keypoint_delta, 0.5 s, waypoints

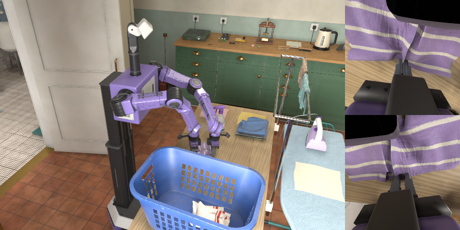R 127 1216 1469, 0 100 0, 6 0 -100, 16. L 261 1217 1478, 0 100 0, -3 0 100, 3. Base. Camera 2032, 0 53 85, 100 1 0

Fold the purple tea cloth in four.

R500468515497501544503501456 L501501500499500495499500504 B500500500
